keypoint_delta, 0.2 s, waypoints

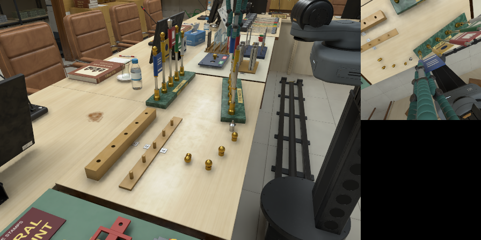R 188 191 912, -1 100 1, 4 -1 100, 17. Base. Camera 535, 0 52 86, 100 0 0

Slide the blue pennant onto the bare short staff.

R517485493507501504500501495 B500500500
